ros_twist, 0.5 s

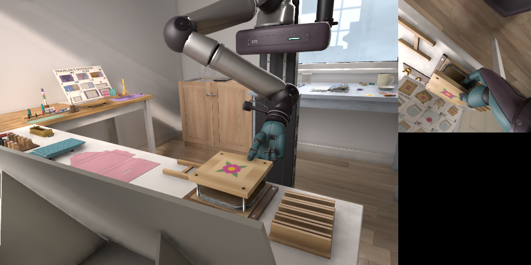R 434 40 70, 99 -13 -4, -4 -1 -100, 6, tips 15 40 124, 24 61 125, 7 61 125, -10 43 56, -22 41 51. Base. Camera 974 199 331, -83 -46 -31, -46 88 -6

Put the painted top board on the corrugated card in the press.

twist: {linear: {x: 0.000, y: 0.001, z: -0.019}, angular: {x: 0.00, y: 0.01, z: 0.00}}
gripper: {position: 0.000}
thumb: {thumb_x: 0.000, thumb_y: 0.000, thumb_z: 0.000}
index: {index_x: 0.000, index_y: 0.000, index_z: 0.000}
middle: {middle_x: 0.000, middle_y: 0.000, middle_z: 0.000}
ring: {ring_x: 0.000, ring_y: 0.000, ring_z: 0.000}
little: {little_x: 0.000, little_y: 0.000, little_z: 0.000}
cmd_vel: {linear: {x: 0.000, y: 0.000}, angular: {z: 0.000}}
